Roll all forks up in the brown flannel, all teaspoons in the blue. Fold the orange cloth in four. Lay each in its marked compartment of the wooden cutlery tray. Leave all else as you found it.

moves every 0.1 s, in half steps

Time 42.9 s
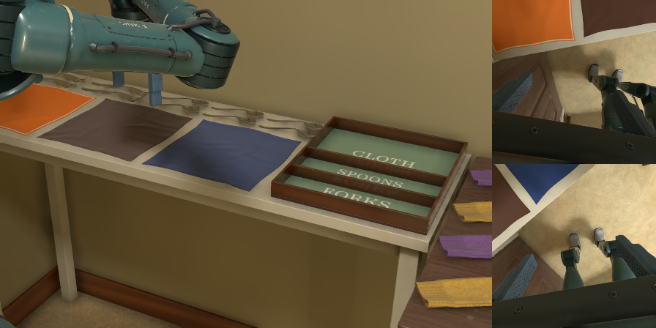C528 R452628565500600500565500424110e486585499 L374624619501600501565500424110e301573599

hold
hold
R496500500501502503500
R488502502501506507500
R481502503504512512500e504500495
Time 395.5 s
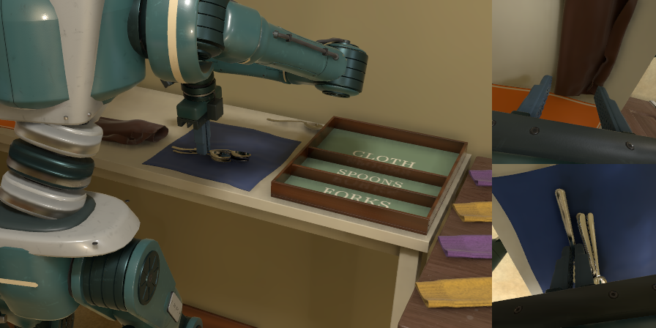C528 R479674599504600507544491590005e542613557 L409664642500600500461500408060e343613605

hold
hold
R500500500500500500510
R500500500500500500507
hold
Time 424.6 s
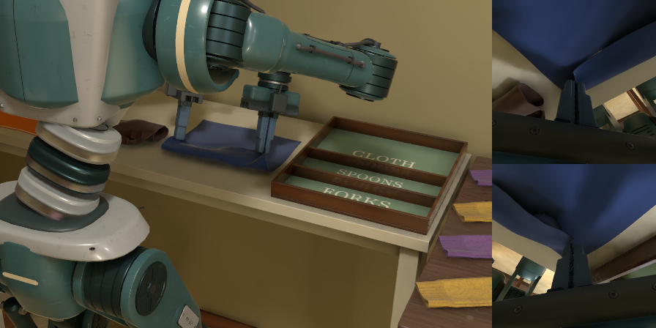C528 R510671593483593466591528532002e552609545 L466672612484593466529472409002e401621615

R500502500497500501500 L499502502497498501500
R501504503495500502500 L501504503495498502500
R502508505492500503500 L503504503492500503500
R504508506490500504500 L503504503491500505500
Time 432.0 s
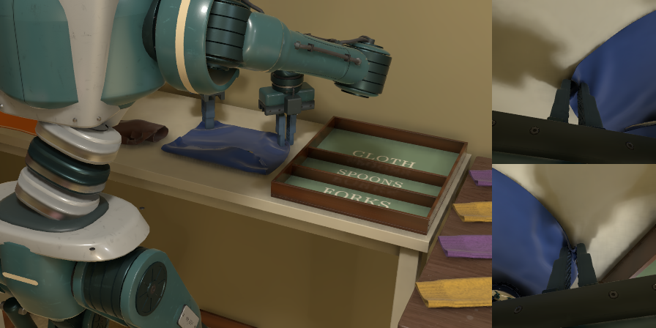C528 R523678617500600500595500532006e550609548 L481677640500600500531500405008e409612617

hold
R500502500500500500497 L499502502500500500497
hold
hold
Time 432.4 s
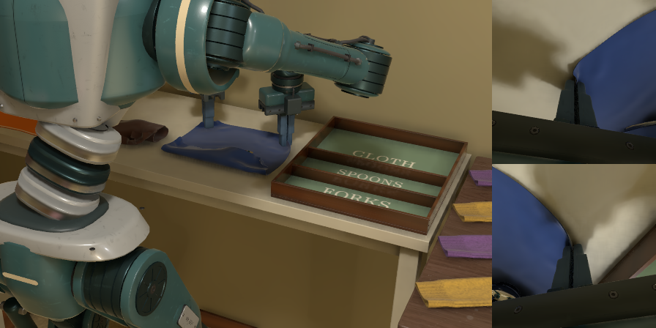C528 R523678617500600500595500532002e550609548 L481677640500600500531500405003e409612617

R502498501501498503500 L500500500498502499500
R500494500503496503500 L498494499497506497500
R498488499504492506507 L497488497499508493500
R497480497505488509500 L498480495497510490500
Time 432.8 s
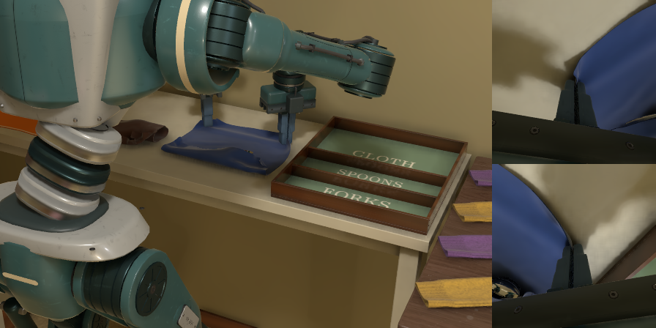C528 R523676617496600502593503537002e551609547 L480676639504600498527497404003e407612618

R498476495506486511500 L498476495495512487500
R500476496508484512500 L498474495495514485500
R497476497508482512500e517486479 L496474494495516485500
R496476494508482512500 L495474491495516487500
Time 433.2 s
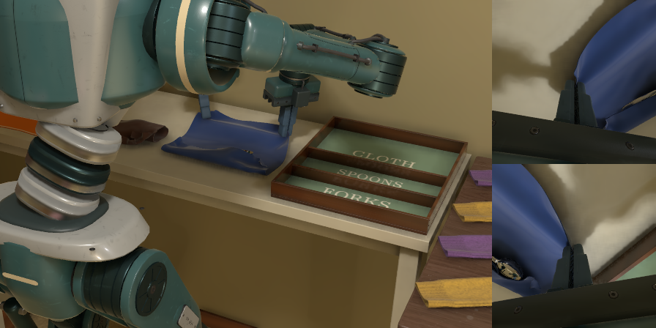C528 R522670616487599508587508548002e555606542 L480670638514599494515492401003e400612620

R496476494508484512500 L495476491496516488500
R497480492507486509500 L497476490496514488500
R497480492507486509500 L496478490498514488500
R494480489509484510500 L494478489498516488500
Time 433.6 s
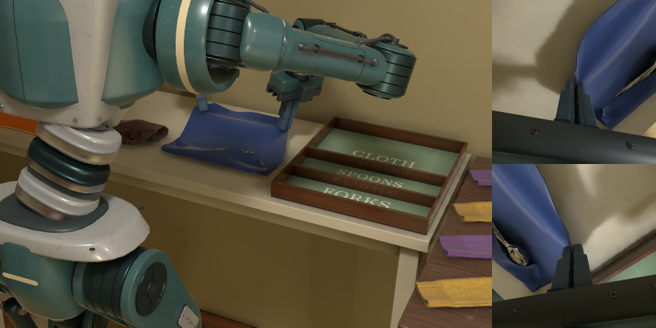C528 R522665614478597511580511559002e558605538 L478665635522597490503489401003e394612621

R495482487510484508500 L493478486498516488500
R493482486510486508500 L491480485499514487500e470496505
R493482486510486508500 L492480484501514487500
R493482484510484506500 L492480484501516487500
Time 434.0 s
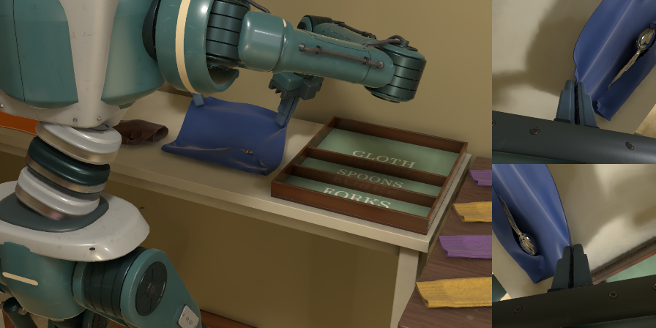C528 R520661611471594516572510568002e560604532 L477660632530595487490490401003e387611622

R492484484509484504500 L491482481502516490500
R490486483509484504500 L491484479504516491500
R491486481510484502500 L491486479506516492500
R491488479511484500500 L489488478506516492500
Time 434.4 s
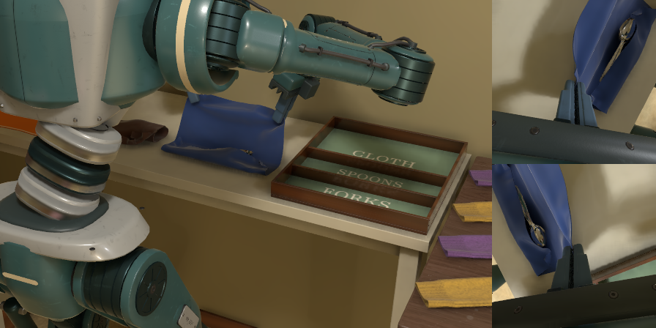C528 R518658607468592520563506577002e562603526 L475656628535593487478495403003e382612622

R489488478509482499500 L486488475506518492500
R486488475509482499500 L485488474507518492500
R485490472512482498500 L487490473507518492500
R487492473512482498500 L488492471507518494500
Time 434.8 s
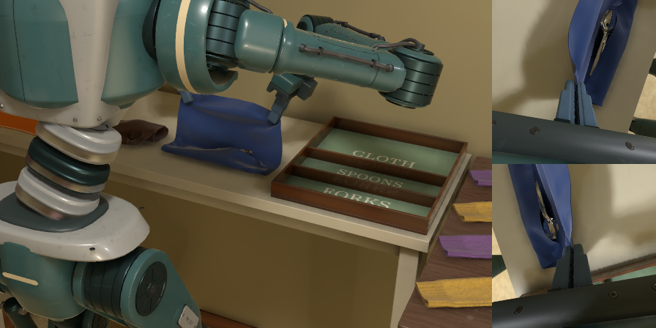C528 R515656601466591523552498585002e564602521 L472654622539591487464502407003e376612621

R488494476510480497500 L486494471507520494500
R488496476510480497500 L485496474509520493500
R488500476511478494500 L486500475511522494500
R488502478512474492500 L488504476512524496500
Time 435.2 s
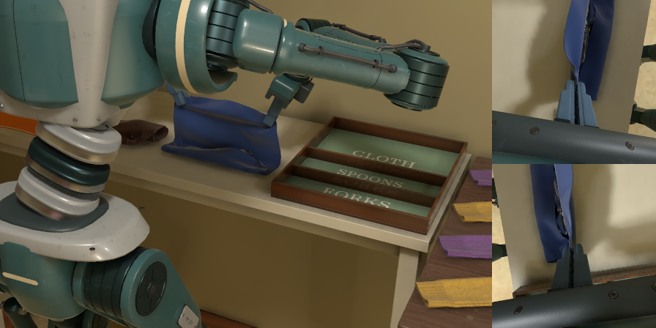C528 R513655596465591525537489592002e565600515 L469654616541590488450511414002e372612620

R488504478512472487500 L488506476515528500500
R489508478511472485500 L488508476519528501500
R489510478509472482500 L488510478523528503500
R489512478510472480500 L489512478523528503500
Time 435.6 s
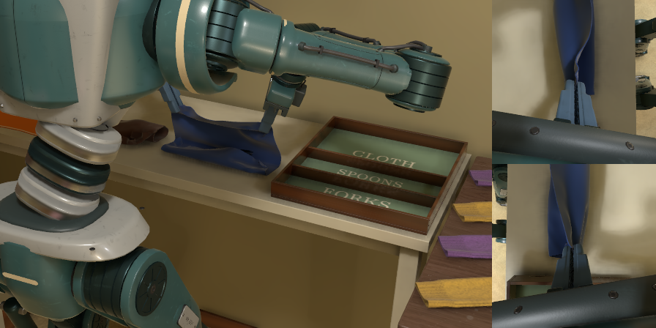C528 R510657591471592526514478596002e565600513 L466656611537592493433522429002e371612621

R491512481511474479500 L489512480523528503500
R492512482509476478500 L489512480522526505500
R492510484508478480500 L491514481521522506500
R492512484506480479500 L492516482520520508500
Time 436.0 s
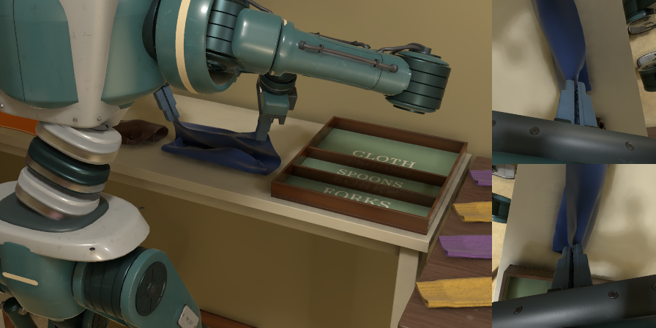C528 R508660587482594528493470595002e565601513 L464659606533594502420529448003e372612621

R492516484505480476500 L491518481524518510500
R493520484507482473500 L491520481526518511500
R493522486508484471500e496512520 L492524484528518511500
R493522486507484473500 L492524484528516511500
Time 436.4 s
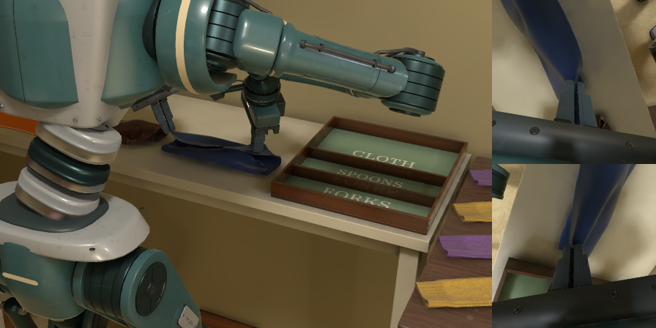C528 R507664584498595531474469591003e564603516 L462664602526595518411531465003e377612621

R494518489508484475500 L493522486524514510500
R496516490507488477500 L494520489522512509500
R495512491505492483500 L495516491517510507500
R498510495503494488500 L496510494509506504500e513498501
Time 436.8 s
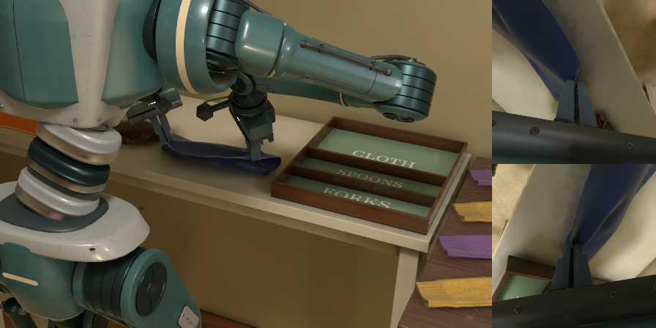C528 R506667582508593536462470588003e562607519 L461667600523593529408530477003e383614621

L497504497506502502500
hold
R500500500
hold
L500502500
R499504497 L499506497
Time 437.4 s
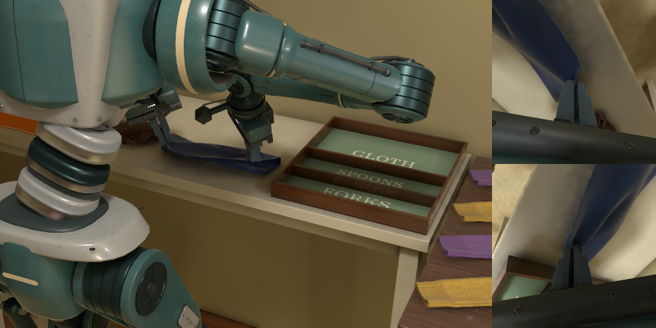C528 R506668582510593536460470587003e562608520 L461668600522592531407530478003e384613621

R498510495496500498500 L498510495501502503500
R495516491494498498500 L497516492502502505500
R496520490494498498500 L495518491
R497518490494500498500 L497518492501500503500
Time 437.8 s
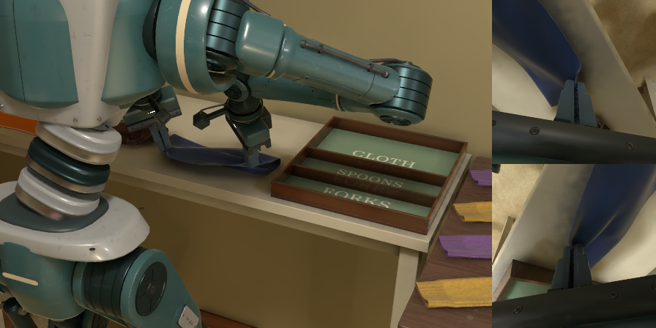C528 R505671580511594533459473587003e561609521 L460671598521593531406528479003e385615620

R496516494494502498500 L498516495500500504500
R498516495494502498500 L497516497500498506500
R498514495494502498500 L496514498498496506500
R499512497496504498500 L498512499498496504500
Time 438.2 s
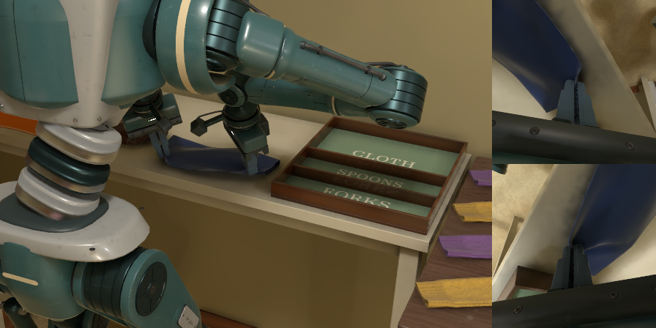C528 R504674579513595529460478589003e560611523 L460674598517594531406524478003e387617620

R499508497496504498500 L501508498498498504500
hold
R500502500
L499500502
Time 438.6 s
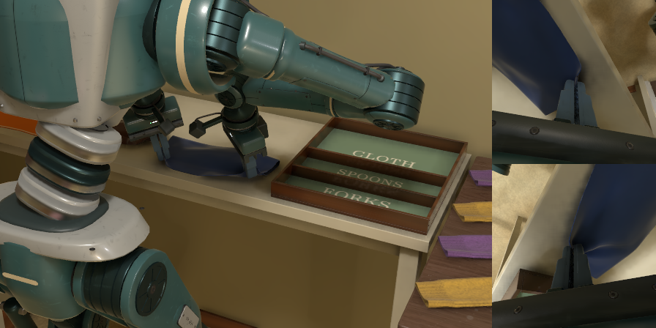C528 R504676578514595528462479590003e559612524 L460676597515594531405522477003e387617619

R500500500
hold
hold
R500500500500500500510 L500500500500498500505
R500500500500500500505
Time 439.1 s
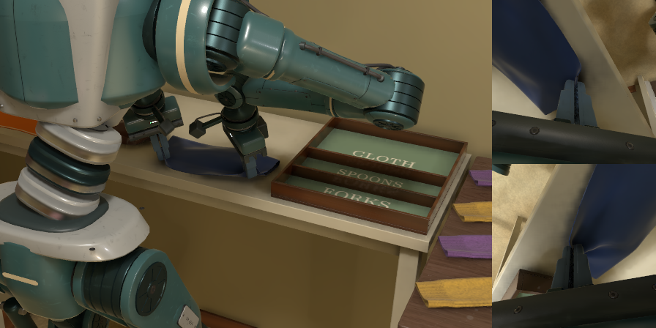C528 R504676578514595528462479590004e559612523 L460676597515594531406523476003e387617619

R501500498500500500507 L498500499500500500508
hold
R501498498500500500506 L498498499500500500503
R502494496 L496496498
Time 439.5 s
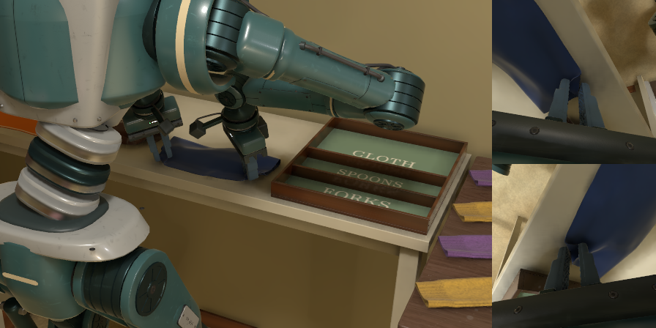C528 R504676578514595528462479590014e560612523 L459675597515594531406523476015e387617619

R502490494 L494492498
R500482494 L495482496
R499472493500500500503 L496470494500500500503
R499470493 L495468496
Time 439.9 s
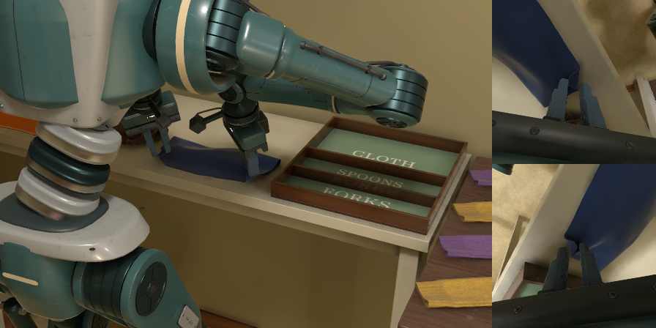C528 R504671577514595528462479590017e561610522 L458671596515594531406523476018e387616620

R500472496500500500507 L494472498500500500507
R497478501499504502500 L491476505498496499500
R495484507498510506507 L489480511494490500507
R491486511495516507500 L483482519489482500500
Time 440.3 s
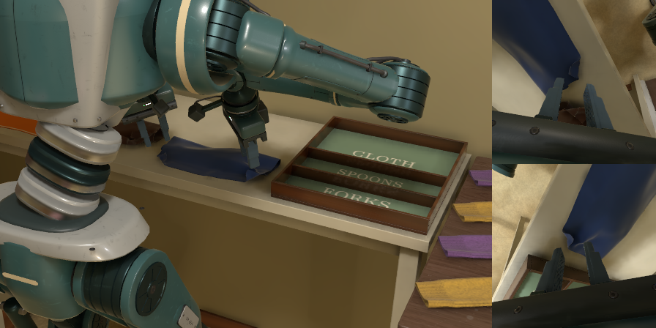C528 R504666577513596527465479591031e561609523 L456666597514595529407523472032e385614621

R490488520494524508507 L480482527487474499507
R486490523494528510500 L478484532486470498500
R484490524493530512507 L475488535483468499507
R483492525493530512500 L472490536483468499500
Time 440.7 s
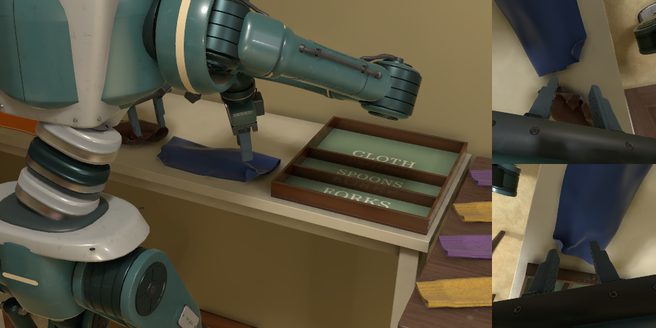C528 R501664581510598519486482597045e558611530 L451662604510597521415519450046e377612621

R483494525491530511506 L471490538485468500506
R484498524492528510500 L474494537487470501500
R486500523495524507506 L474498537488474502504
R484502524495524507500 L471502538491476501500
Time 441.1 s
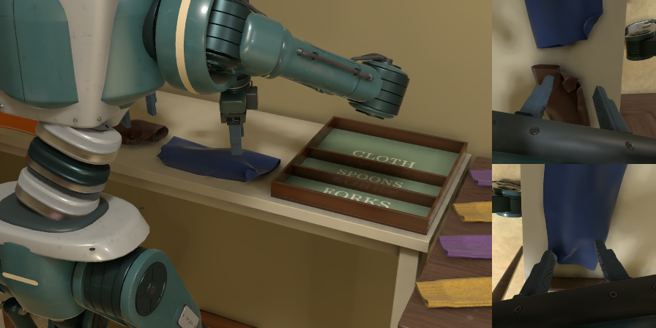C528 R497663586506599512508487599057e555613536 L445661612506599512429512431056e368610621

R481502525493524506505 L465504542491474501505
R480504527491524505500 L462506545492474503500
R480504528493524506505 L461506547492476503505
R480506528494522504500 L461508547492476503500
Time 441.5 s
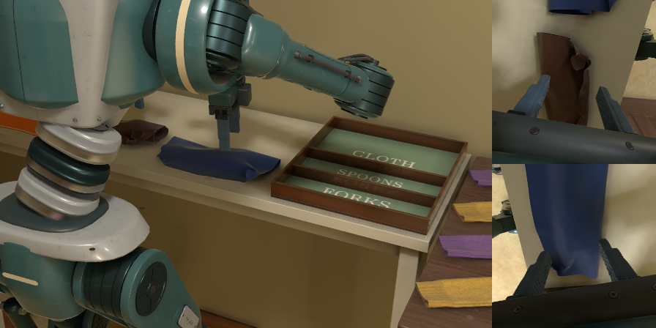C528 R493664592503600506527494596067e550616543 L437662622503600506444506418066e360609619

R479506526494522504505 L461508547492476503504
R482506523496520505500e481504525 L465508542493480501500
R483506519497516503505 L470506535495484502505
R488504514497512503500 L479504526497488501500
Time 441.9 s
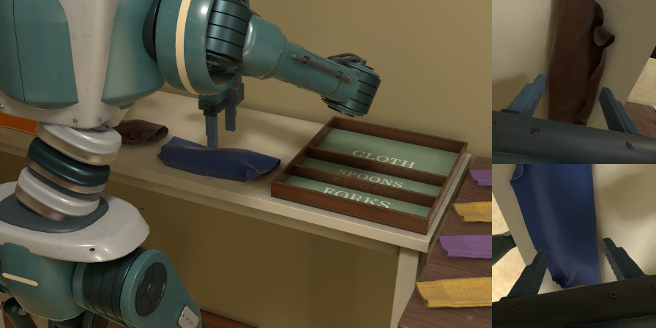C528 R488665597501600501541499591077e545618548 L429664631500600501457501410075e355607618

R494502510497508501500 L486504518497492501500
R498502506 L492502510
R499500502 L498500504500498500500
hold
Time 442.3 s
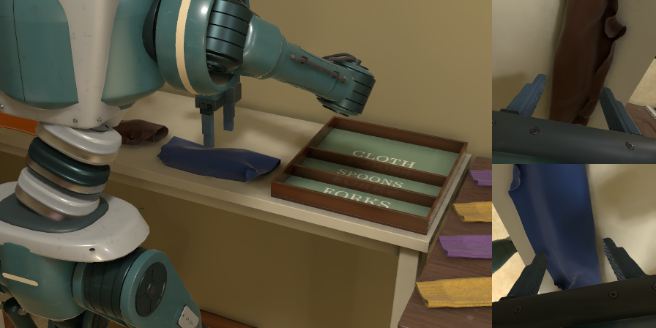C528 R488665599500600500544500590077e544618550 L427664634500600499461499408075e354607617

hold
R501508503 L500500500
R500518504
R500526504
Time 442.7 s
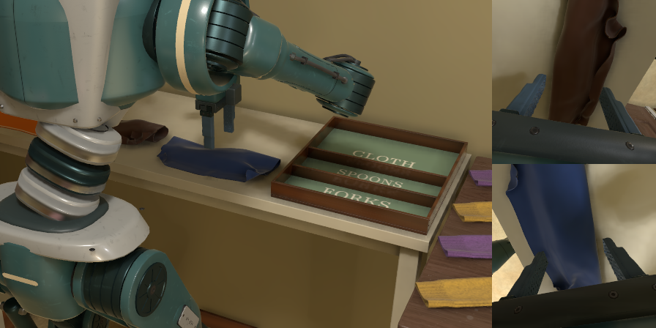C528 R488667599500600500544500590077e544619550 L427664634500600500461500408075e354607617

R500528504
R501526503
R500524500
R500524500
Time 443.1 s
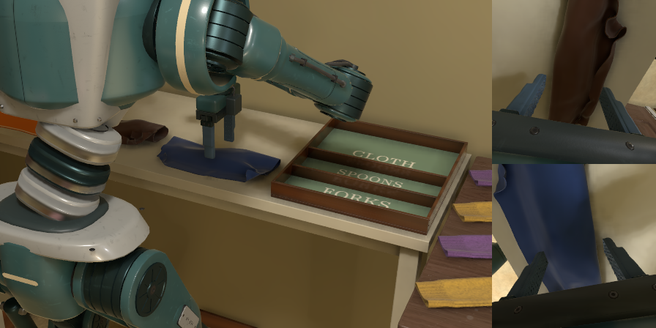C528 R488673600500600500544500590077e543621549 L427664634500600500461500408075e354607617

R500522500
R500516500
R500510500
hold
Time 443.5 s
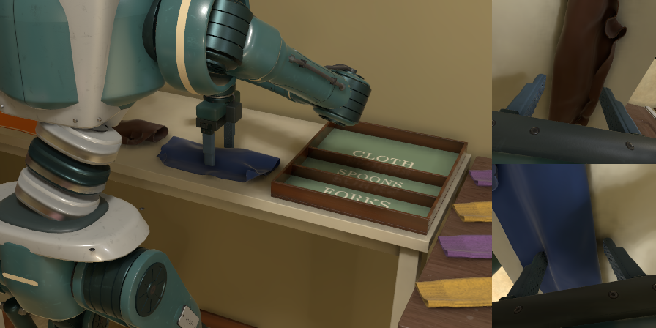C528 R488677600500600500544500590077e542622548 L427664634500600500461500408075e354607617

R500502500
hold
hold
R498500499500500500490
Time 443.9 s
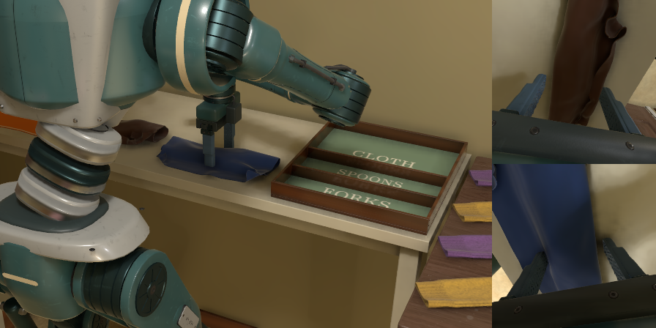C528 R488677600500600500544500590077e542622548 L427664634500600500461500408075e354607617

R498500499500500500482
R499500497
R500500496500500500484
R500500496
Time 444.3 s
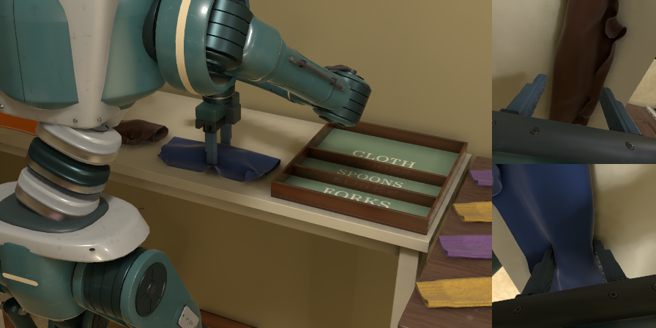C528 R487677599500600500544500590052e542622548 L427664634500600500461500408075e354607617

R499500497
hold
hold
R500500500500500500497
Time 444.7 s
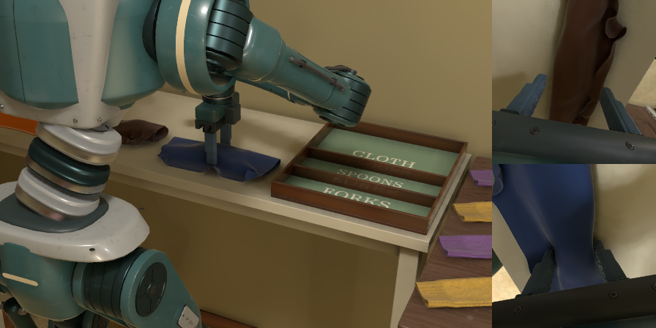C528 R487677599500600500544500590049e542622548 L427664634500600500461500408075e354607617

R500500500500500500509
R500500500500500500497
hold
hold
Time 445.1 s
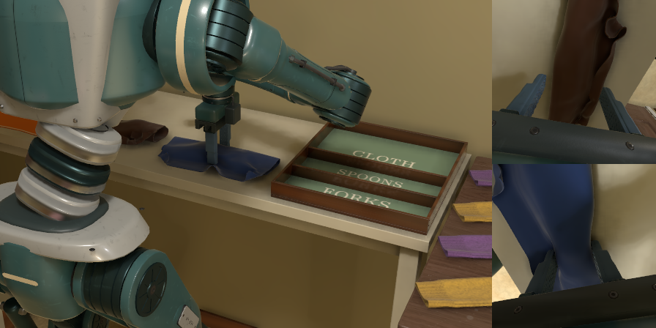C528 R487677599500600500544500590046e542622548 L427664634500600500461500408075e354607617

R500500500500500500497
hold
R500500500500500500497
hold
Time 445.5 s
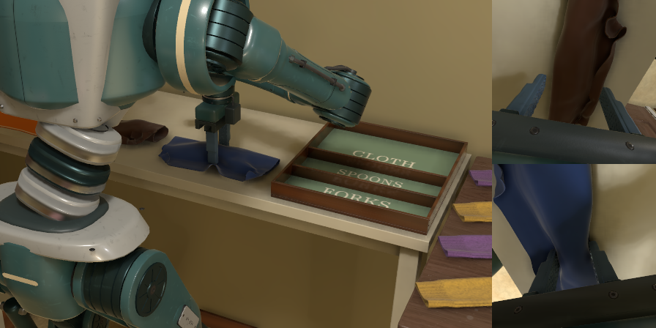C528 R487677599500600500544500590040e542622548 L427664634500600500461500408075e354607617

R500500500500500500497
hold
R500500500500500500497
hold
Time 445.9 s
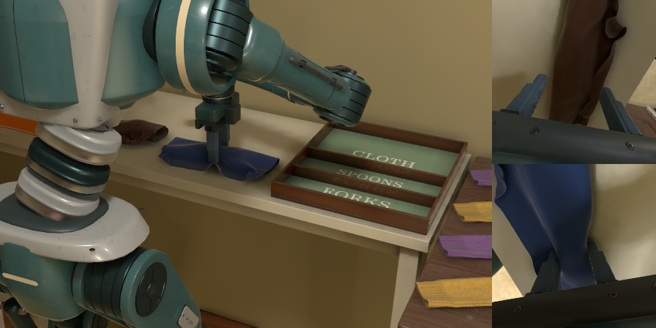C528 R487677599500600500544500590036e542622548 L427664634500600500461500408075e354607617

hold
hold
hold
hold
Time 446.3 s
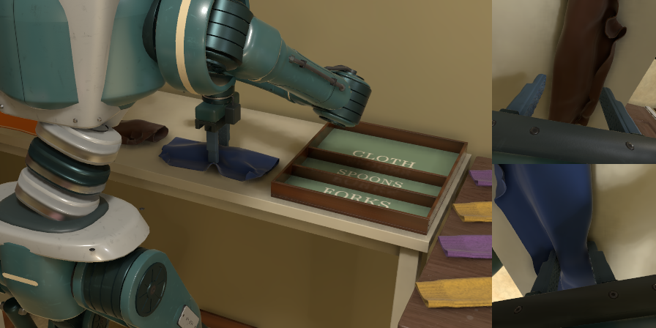C528 R487677599500600500544500590036e542622548 L427664634500600500461500408075e354607617

hold
hold
hold
R500498500
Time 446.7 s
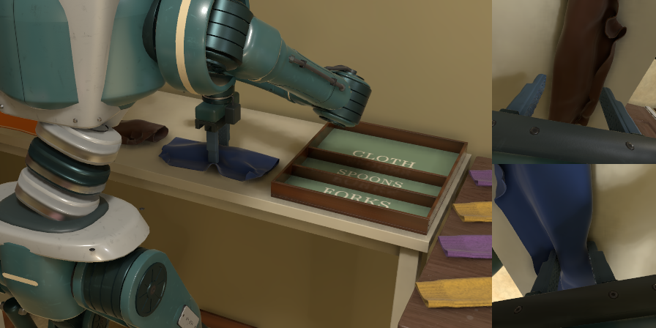C528 R487677599500600500544500590036e542622548 L427664634500600500461500408075e354607617

R500494500
R499490502
R500486500500500500497
R500484500
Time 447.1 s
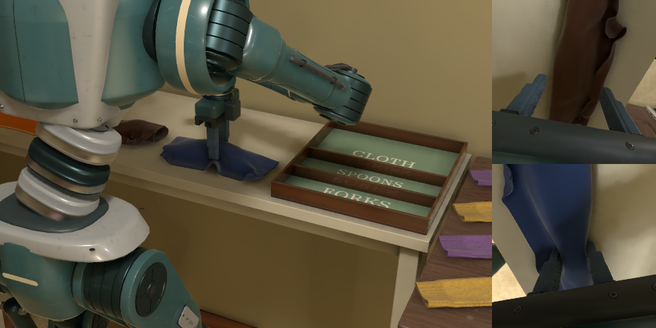C528 R487674599500600500544500590032e543622548 L427664634500600500461500408075e354607617

R501484503
R501480503503500499497
R503478503507500499500
R505474504510502496497
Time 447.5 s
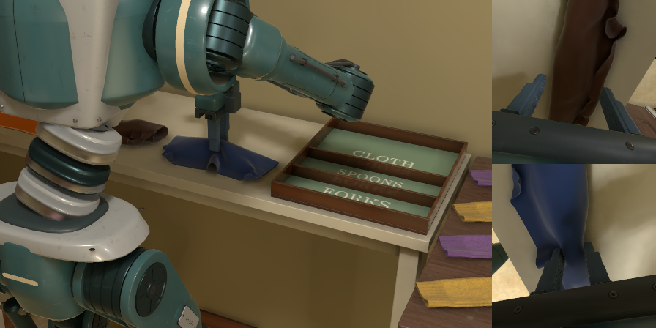C528 R488670600501600503544496590026e544620548 L427664634500600500461500408075e354607617

R507472505511500494500
R506472507514500493497
R506474507514500493500
R505484504509500495497
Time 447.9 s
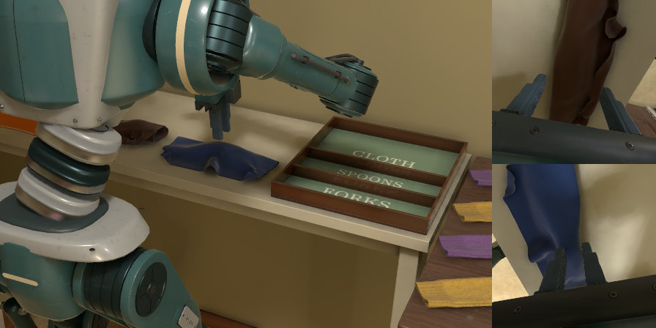C528 R489664601506599512544486589023e545618548 L427664634500600500461500408075e354607617

hold
R500500500500500500497
R500500500
R500500500500500500497
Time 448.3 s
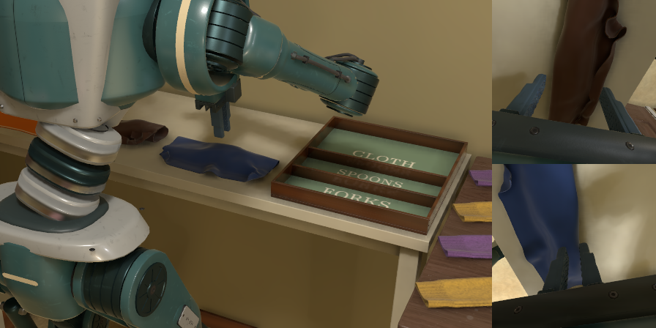C528 R489664601507599514544485589014e545618548 L427664634500600500461500408075e354607617

hold
R500500500500500500497
hold
R500500500500500500497
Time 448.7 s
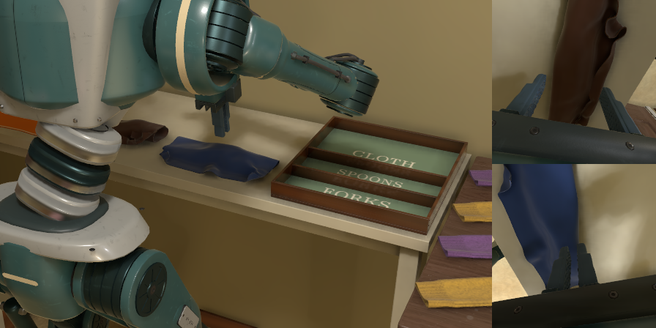C528 R489664601507599514544485589006e545618548 L427664634500600500461500408075e354607617

hold
R500500500500500500510
R498502499
R498504499497500503525
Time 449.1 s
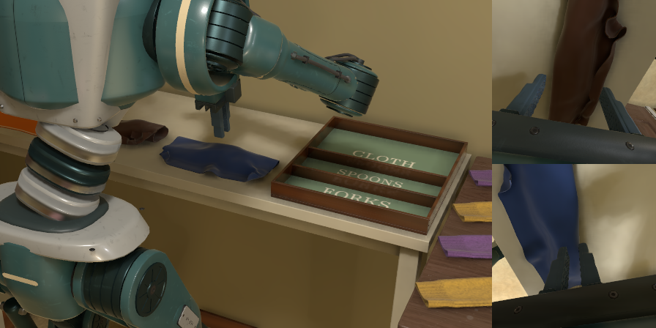C528 R489664601507599513544485589019e545618548 L427664634500600500461500408075e354607617

R497506497492500503500
R497508497490500504523
R495512496489500506500
R493514495486500507523
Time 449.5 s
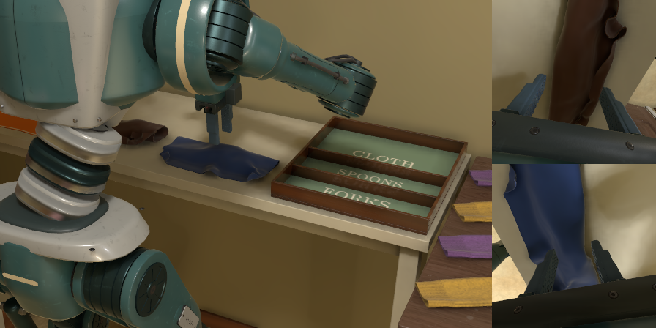C528 R488666600503600505544494589051e544618549 L427664634500600500461500408075e354607617

R495514496487500505500
R497516497490500504514
R497518497494500504500
R498518499
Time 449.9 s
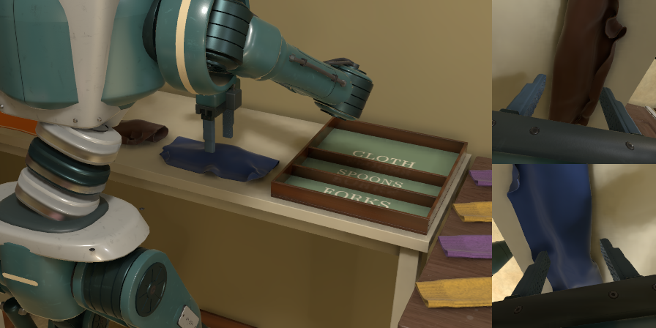C528 R487670599499600498544502590070e543620549 L427664634500600500461500408075e354607617

R500520500
R500524500500500500500
R500526500
R498526499
